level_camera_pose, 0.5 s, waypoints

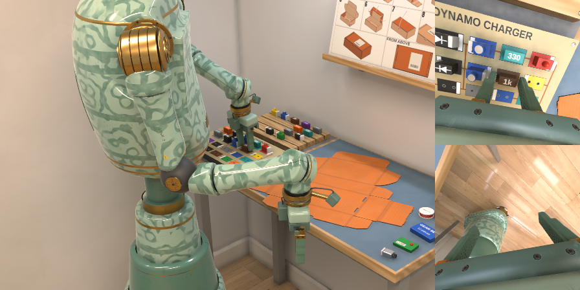R 137 869 1244, 0 100 0, -2 0 -100, 110. L 37 904 1892, 8 100 5, 59 -1 -81, 41. Base. Camera 927, -3 43 90, 100 7 0
R534717561500600500498500400110 L509726723508600505559499419041 B500500500

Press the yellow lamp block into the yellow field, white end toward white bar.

L514719733
